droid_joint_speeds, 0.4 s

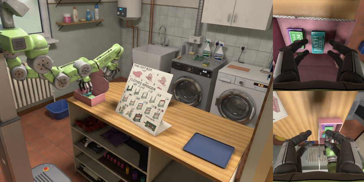R joints 8 36 56 20 86 -152 -116, 637 -191 1087, -2 35 -94, -100 -1 1, 37, tips 18 -26 147, 18 27 147, -18 27 147, -18 -26 147. L joints -21 10 59 35 47 -129 -21, 556 17 925, 1 0 -100, -3 100 0, 56, tips 18 36 147, 18 -36 146, -18 -36 146, -18 36 146. Torso joints 749. Base. Camera -492 -1377 1739, 71 56 -43, 64 -77 4

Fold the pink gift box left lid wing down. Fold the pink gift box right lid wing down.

[0.00, 0.01, -0.01, 0.00, 0.00, 0.00, 0.00, 0.71, 0.000, 0.000, 0.000, 0.000, 0.000, 0.000, 0.000, 0.000, 0.000, 0.000, 0.000, 0.000, 0.28, -0.27, 0.57, 0.14, 0.60, -0.52, -0.60, 0.64, 0.000, -0.016, -0.001, 0.000, 0.018, -0.001, 0.000, 0.019, -0.001, 0.000, -0.019, -0.001, 0.000, 0.000, 0.000, 0.000]
